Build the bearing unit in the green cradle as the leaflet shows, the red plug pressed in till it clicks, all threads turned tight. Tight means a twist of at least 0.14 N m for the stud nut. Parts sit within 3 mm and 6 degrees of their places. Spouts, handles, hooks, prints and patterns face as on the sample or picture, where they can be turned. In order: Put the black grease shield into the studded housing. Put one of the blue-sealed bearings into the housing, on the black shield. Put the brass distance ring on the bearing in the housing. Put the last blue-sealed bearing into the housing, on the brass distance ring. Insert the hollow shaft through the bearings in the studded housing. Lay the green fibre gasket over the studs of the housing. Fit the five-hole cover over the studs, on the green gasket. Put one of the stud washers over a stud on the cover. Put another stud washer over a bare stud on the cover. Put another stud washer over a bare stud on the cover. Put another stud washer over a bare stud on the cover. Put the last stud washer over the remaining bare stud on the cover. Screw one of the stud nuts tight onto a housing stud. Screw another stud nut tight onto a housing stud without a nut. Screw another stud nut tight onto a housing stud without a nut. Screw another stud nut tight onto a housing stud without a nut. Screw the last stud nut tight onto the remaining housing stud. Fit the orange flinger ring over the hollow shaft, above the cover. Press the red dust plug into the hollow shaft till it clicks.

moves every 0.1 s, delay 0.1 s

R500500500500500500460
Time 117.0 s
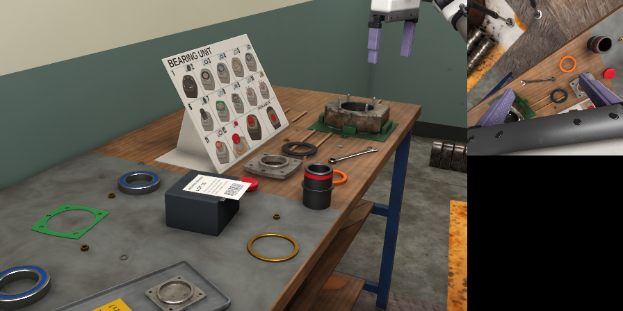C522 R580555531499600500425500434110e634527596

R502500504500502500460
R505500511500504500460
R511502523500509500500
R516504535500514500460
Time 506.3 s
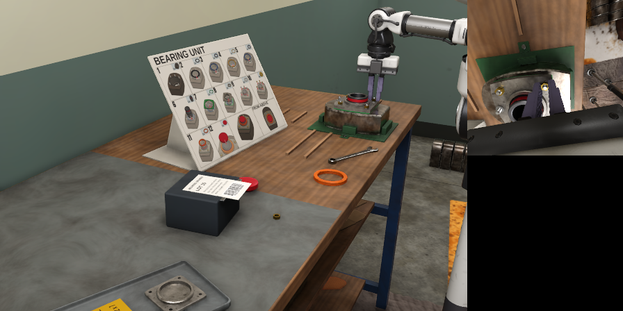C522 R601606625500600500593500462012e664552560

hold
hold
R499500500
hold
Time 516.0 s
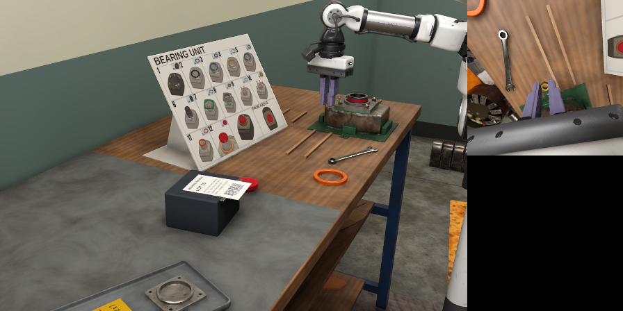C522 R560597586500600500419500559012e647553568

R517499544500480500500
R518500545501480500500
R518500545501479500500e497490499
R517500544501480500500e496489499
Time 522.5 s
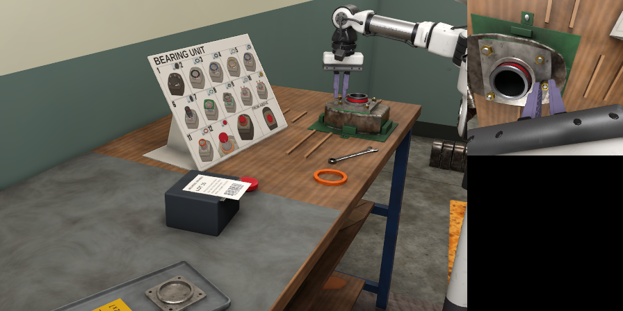C522 R576605627500600500401500517013e644558569

R500500500500554500500
R500500500500554500500
R500500500500554501500
R500500500500554501500
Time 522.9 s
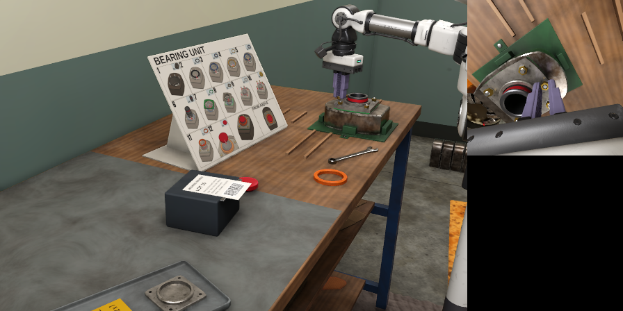C522 R576605627501600500439500579013e644556569

R500500500500554500500
R500500500500554500500
R500500500500555500500
R500500500500555500500
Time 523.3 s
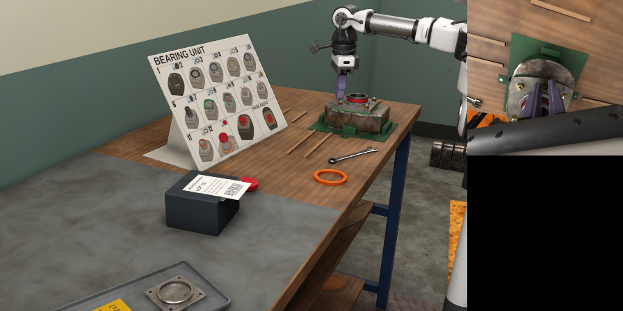C522 R576605627500600500509500600013e644554569

R500500500500554500500
R500500500500554500500
R500500500500554500500
R500500500500554500500e500497499
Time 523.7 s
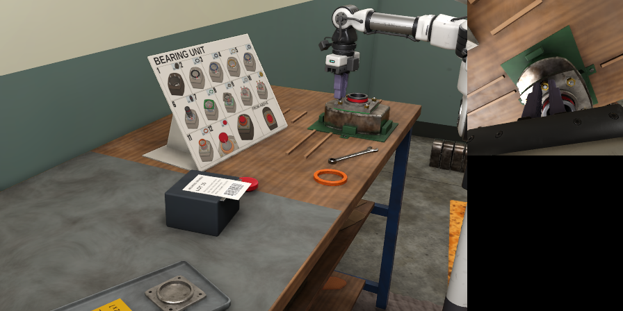C522 R576605627501600500575500567013e644551568

R500500500500554500500
R500500500500554500500
R500500500500555500500
R500500500500555500500
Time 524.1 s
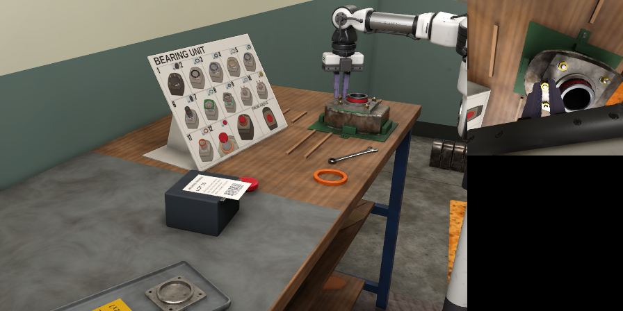C522 R576605627501600500600499498013e644550568

R500500500500554500500
R500500500500554500500
R500500500500551500505
R500500500500534500500
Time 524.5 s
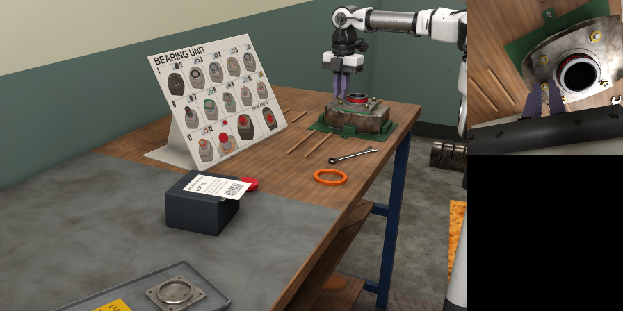C522 R576605627501600500572500430013e643546567

hold
hold
hold
hold
R500500500500478500500
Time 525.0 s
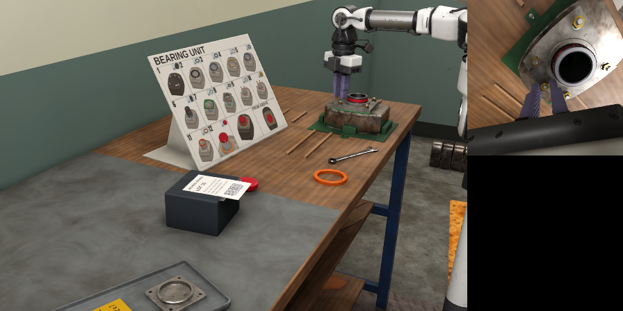C522 R576605627501600500556500417018e643545567

R500500500500456500500
R500500500500444500500
R500500500500444500500
R500500500500443500500
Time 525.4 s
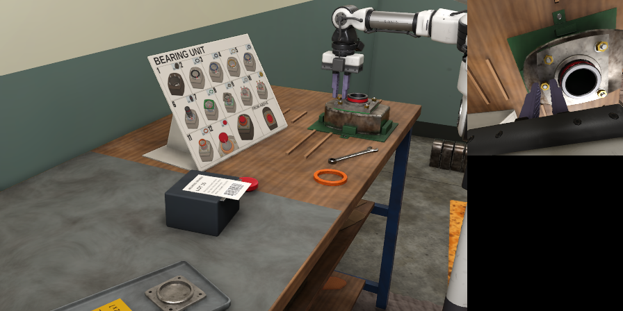C522 R576605627500600500592500461018e643547567

R501500500500443500500
R500500500500443500500
R500500500500444500500
R500501500500443500500
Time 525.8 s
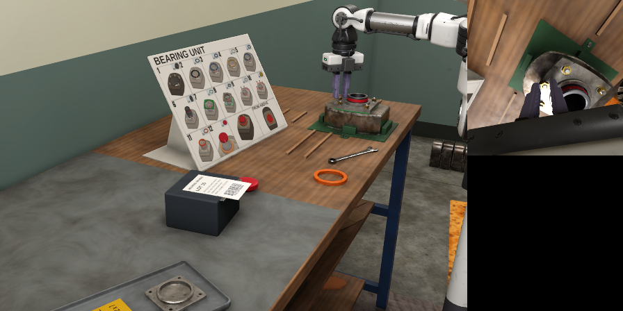C522 R576605627501600500593500537018e644550568

R500500500500443500500
R500500500501443500500
R500500500500443500500
R500500500500443500500
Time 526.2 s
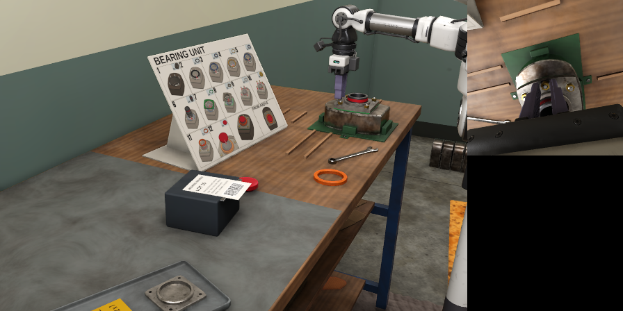C522 R576605627500600500539499592018e644553568

R500500500500444500500
R500500500500444500500
R500500500500447500500
R497501498500465500500
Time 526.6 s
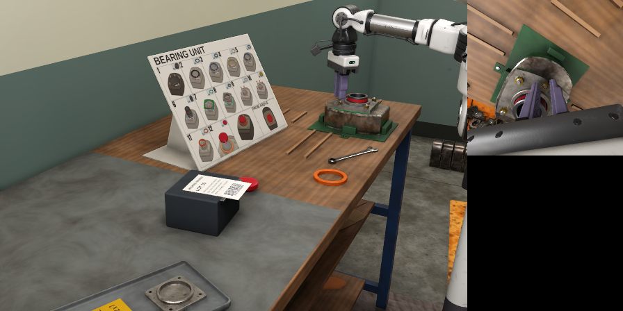C522 R576605627500600500463500593018e644555569

R494502496500485500493
hold
R497501498
hold
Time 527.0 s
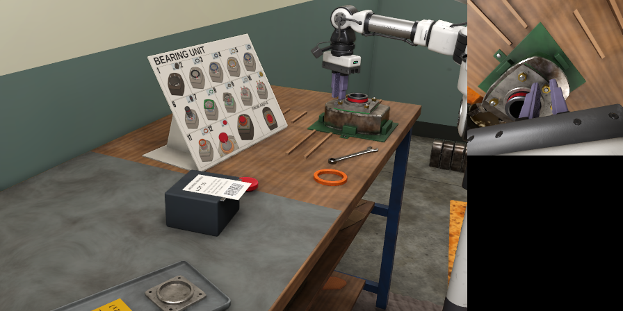C522 R575605626501600500444500583018e644556569

hold
hold
hold
hold
R499501501500523500500
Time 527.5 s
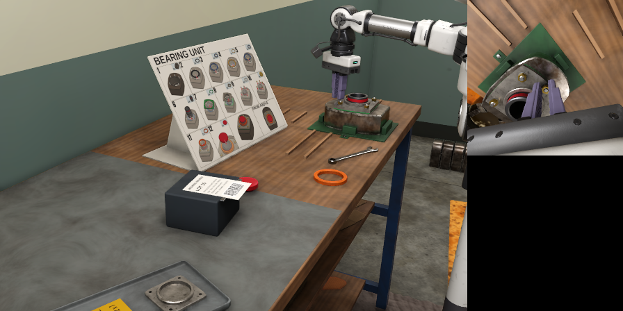C522 R575605626500600500444500583013e644556569

R498501502500547500500
R498501503499560500500
R499501504499561501500
R500501504500561501500
